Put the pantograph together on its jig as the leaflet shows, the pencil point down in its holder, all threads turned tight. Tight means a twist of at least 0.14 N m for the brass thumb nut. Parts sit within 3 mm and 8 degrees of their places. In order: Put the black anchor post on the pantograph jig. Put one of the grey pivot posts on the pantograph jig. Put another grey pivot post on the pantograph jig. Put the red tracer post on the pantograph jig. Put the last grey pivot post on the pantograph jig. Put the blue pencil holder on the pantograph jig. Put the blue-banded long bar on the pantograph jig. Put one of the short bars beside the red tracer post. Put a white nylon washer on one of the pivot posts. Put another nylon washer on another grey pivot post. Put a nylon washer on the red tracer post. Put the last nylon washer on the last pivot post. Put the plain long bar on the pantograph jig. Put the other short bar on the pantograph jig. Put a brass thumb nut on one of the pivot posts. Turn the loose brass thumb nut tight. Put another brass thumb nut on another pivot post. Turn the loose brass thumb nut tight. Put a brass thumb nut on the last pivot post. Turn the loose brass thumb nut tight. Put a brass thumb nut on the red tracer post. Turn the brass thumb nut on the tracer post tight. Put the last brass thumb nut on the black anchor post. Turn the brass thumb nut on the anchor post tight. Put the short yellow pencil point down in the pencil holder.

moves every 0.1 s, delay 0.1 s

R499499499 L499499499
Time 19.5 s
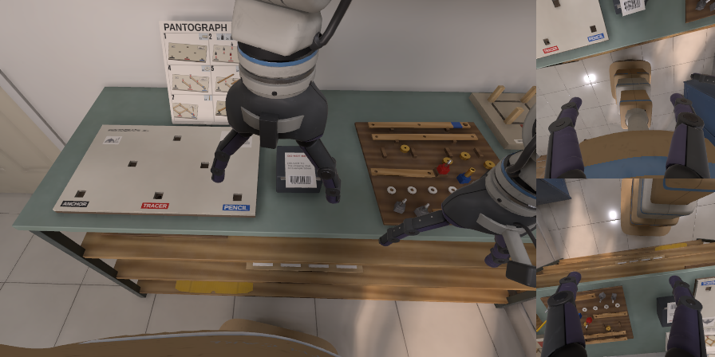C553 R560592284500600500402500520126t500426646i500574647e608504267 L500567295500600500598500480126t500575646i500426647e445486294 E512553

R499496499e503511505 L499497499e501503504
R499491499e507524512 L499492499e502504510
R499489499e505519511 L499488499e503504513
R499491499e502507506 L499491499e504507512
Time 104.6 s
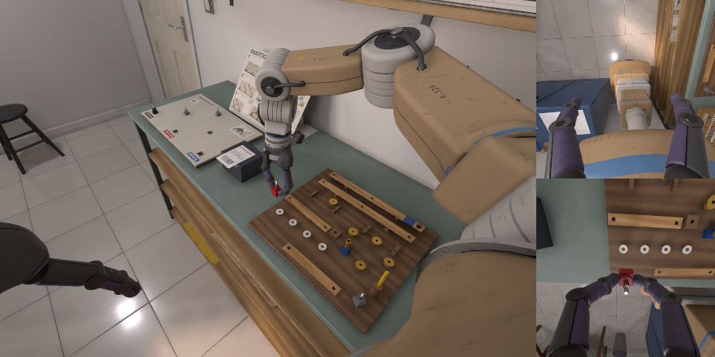C542 R500623374500600500565500424016t500484646i500517646e540535344 L447571267500600500576500565126t500575646i500426647e411496227 E460542

hold
hold
hold
hold
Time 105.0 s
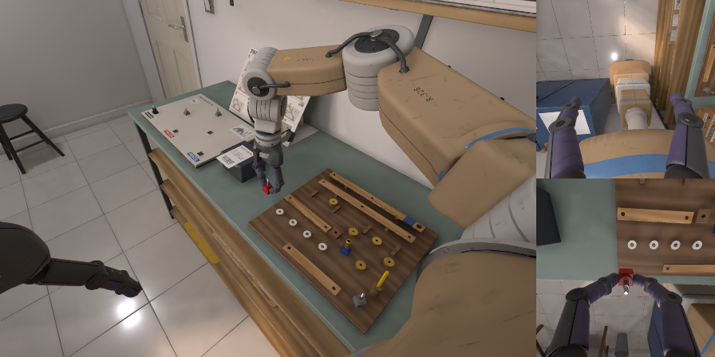C542 R498623375500600500565500424016t500484646i500517646e538535343 L447571268500600500576500565126t500575646i500426647e411496227 E460542

hold
hold
R501499497
hold
hold
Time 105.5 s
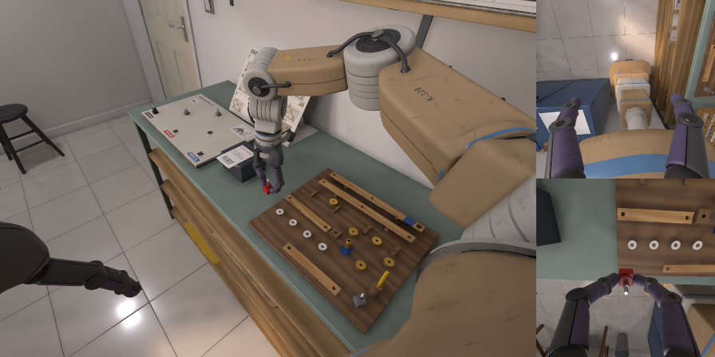C542 R498624374500600501565501424016t500484646i500517646e539535344 L447571268500600500576500565126t500575646i500426647e411496227 E460542

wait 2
B502500500
B506500500
R500498499 B509500500
B512500500
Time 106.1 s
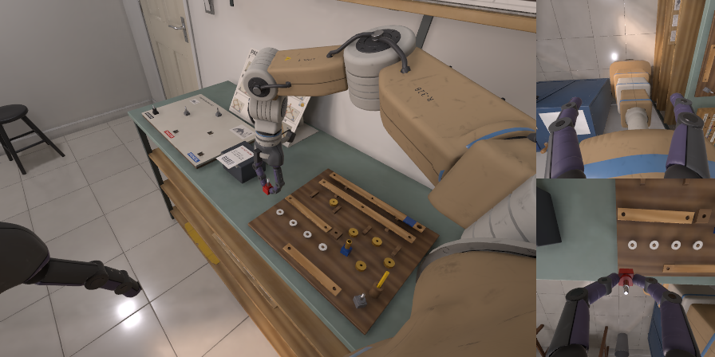C542 R498623375500600501565501424016t500484646i500517646e538535344 L447571268500600500576500565126t500575646i500426647e410496228 E460542

B515500500
B518500500
B521500500
B525500500
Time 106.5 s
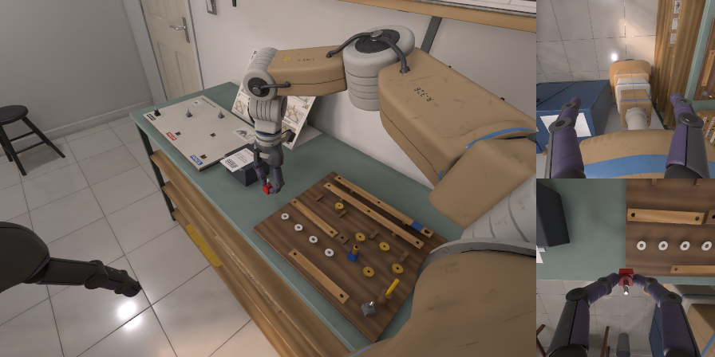C542 R498623375500600501565501424016t500484646i500517646e538535345 L447571268500600500576500565126t500575646i500426647e410496229 E460542

B527500500
B530500501
B532500501
B534500500
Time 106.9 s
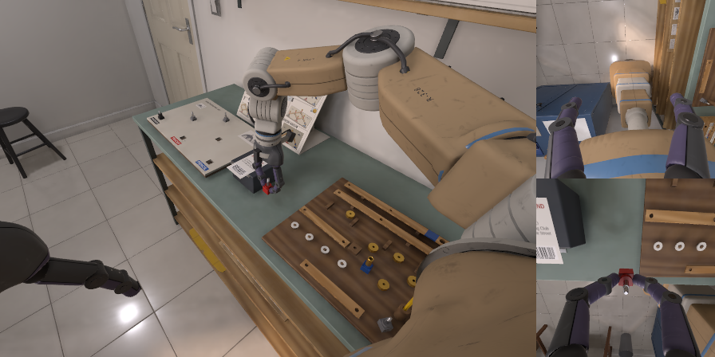C542 R498624375500600500565501424016t500484646i500517646e537535345 L447571268500600500576500565126t500575646i500426647e410496229 E460542

B537500500
B538500500
B540500500
B541500500
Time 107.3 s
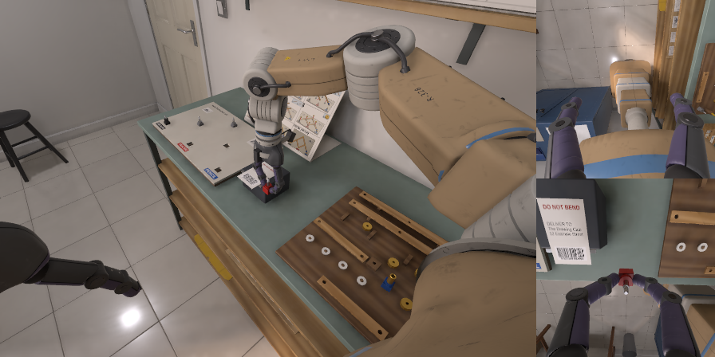C542 R498623375500600501565501424016t500484646i500517646e537535345 L447571268500600500576500565126t500575646i500426647e409496229 E460542

B543500500
B545500501
B545500501
B548499500
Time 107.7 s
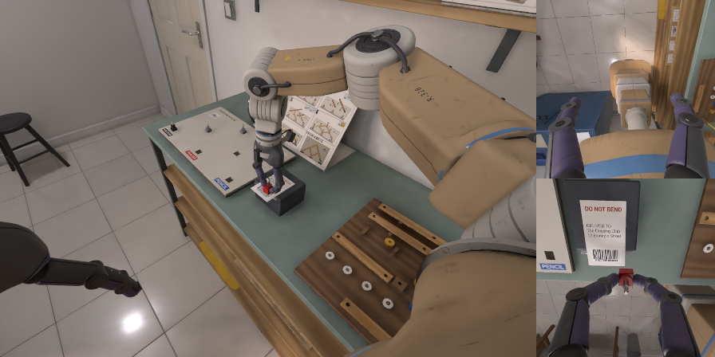C542 R498623375500600501565501424016t500484646i500517646e537535345 L447571268500600500576500565126t500575646i500426647e409496229 E460542

B548499500
B548500500
B549500500
B549500501
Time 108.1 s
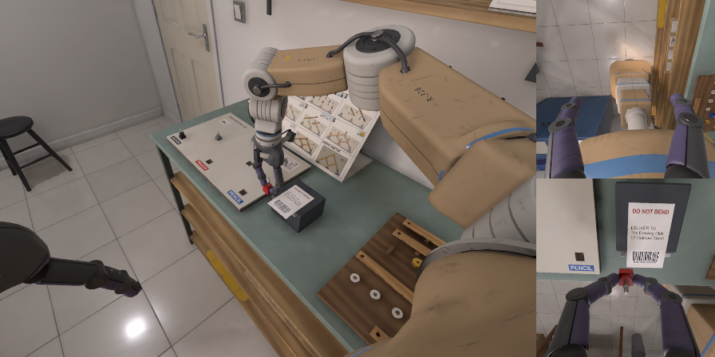C542 R498623375500600500565501424016t500484646i500517646e537535345 L447571268500600500576500565126t500575646i500426647e409496229 E460542

B548500501
B547500500
B548500500
B546500500
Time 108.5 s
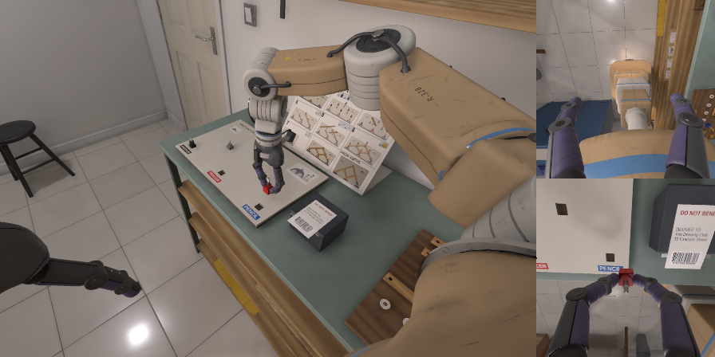C542 R498623375500600501565501424016t500484646i500517646e537535345 L447571267500600500576500565126t500575646i500426647e409496229 E460542

B545500500
B544500501
B542500501
B541500500
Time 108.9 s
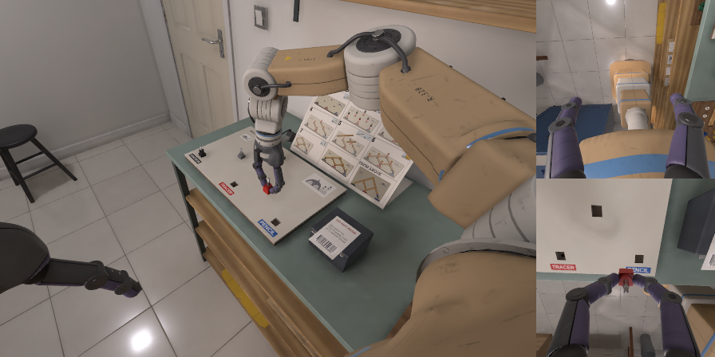C542 R498623374500600500565501424016t500484646i500517646e538535345 L447571267500600500576500565126t500575646i500426647e410496229 E460542

B539500500
B537500500
B536500500
B533500500
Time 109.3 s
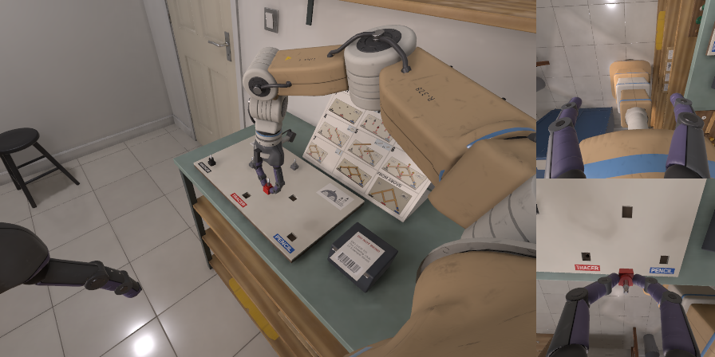C542 R498623375500600501565501424016t500484646i500517646e538535345 L447571267500600500576500565126t500575646i500426647e410496229 E460542

B531500500
B529500500
B526500500
B523500501
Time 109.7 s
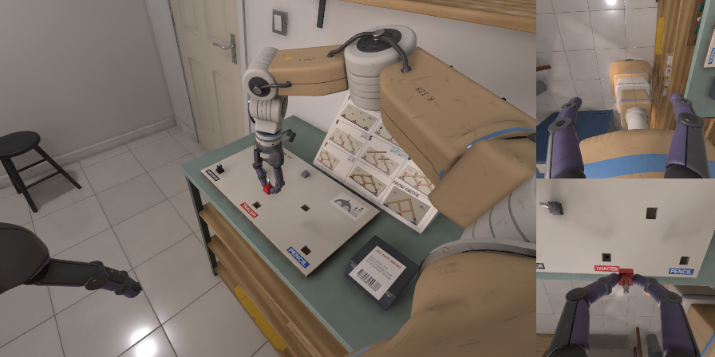C542 R498623374500600501565501424016t500484646i500517646e538535344 L447571267500600500576500565126t500575646i500426647e410496228 E460542

B520500501
B517499500
B513499500
B510500500
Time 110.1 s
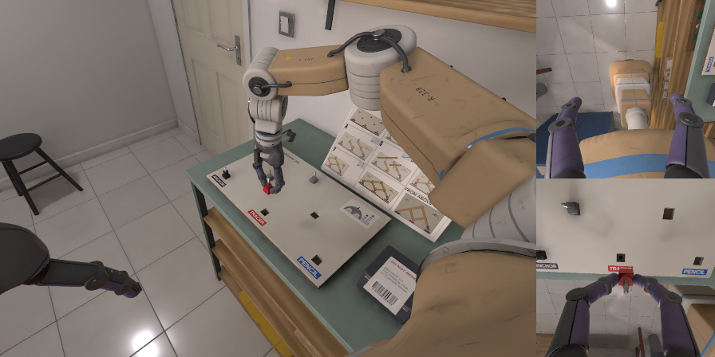C542 R498623374500600500565501424016t500484646i500517646e539535344 L447571267500600500576500565126t500575646i500426647e411496228 E460542

B508500500
B505500500
hold
hold
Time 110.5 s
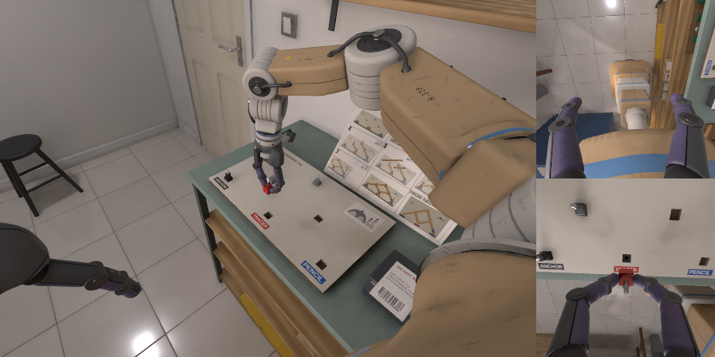C542 R498623374500600501565501424016t500484646i500517646e539535343 L447571267500600500576500565126t500575646i500426647e411496227 E460542

hold
R500509497502500500500
R500522497504500499500
R501536496507500499500
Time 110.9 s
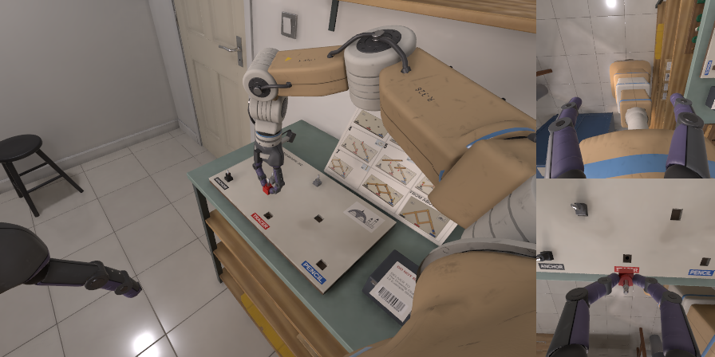C542 R498626374500600502565502424016t500484646i500517646e539538344 L447571268500600500576500565126t500575646i500426647e411496228 E460542

R501543495509501499500
R502539495508501499500
R501527496506500500500
R500514496
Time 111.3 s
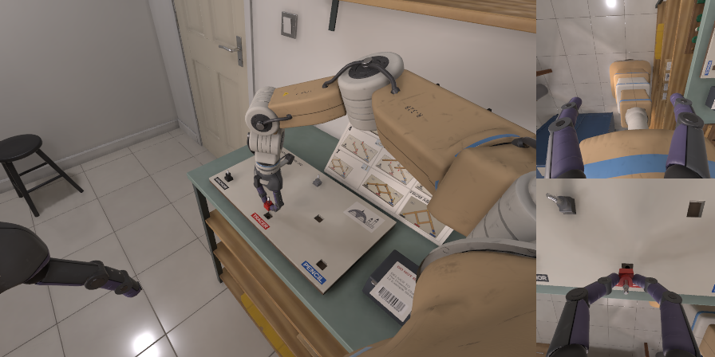C542 R498643374502599512565508424016t500484646i500517646e539547344 L447571268500600500576500565126t500575646i500426647e411496227 E460542

hold
hold
hold
hold
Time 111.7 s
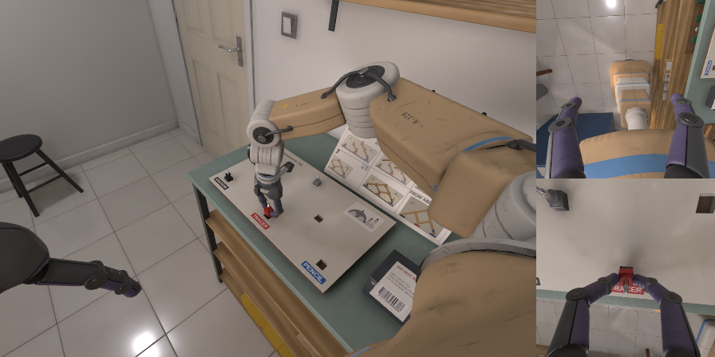C542 R498645373501599514565510425016t500484646i500517646e539547344 L447571268500600500576500565126t500575646i500426647e411496227 E460542

hold
R500497500
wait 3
R499503498
R499507498500499500500
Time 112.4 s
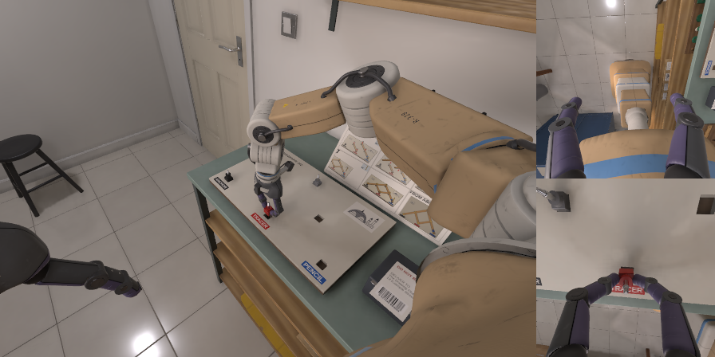C542 R498646374501599514565510425016t500484646i500517646e539548343 L447571268500600500576500565126t500575646i500426647e411496228 E460542

R500506498
R500503498
R500500497501500500500
R500498496
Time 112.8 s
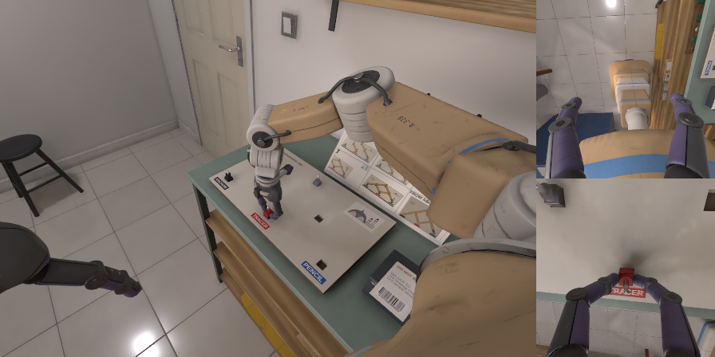C542 R498648373501599514566510425016t500484646i500517646e538549343 L447571268500600500576500565126t500575646i500426647e411496227 E460542

R500498496500500500500
R500498496499500500500
R500500498496500500500
R501501500494500500500
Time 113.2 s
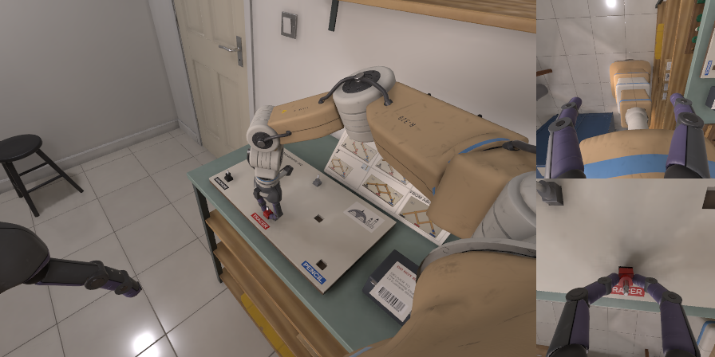C542 R498648373501599512566508425016t500483646i500517646e538549343 L447571268500600500576500565126t500575646i500426647e411496228 E460542

R501503501492500501500
R500502502491500501500
R500501501494500501500
hold
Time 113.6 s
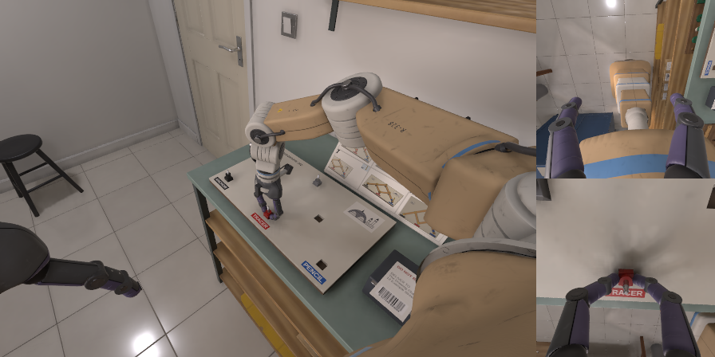C542 R498650374500600501566500425016t500484646i500517646e533551342 L447571268500600500576500565126t500575646i500426647e411496227 E460542

hold
Rt500508497i500489496
Rt500503499i500496499
Rt500499500i500501500
Rt500497500i500503500
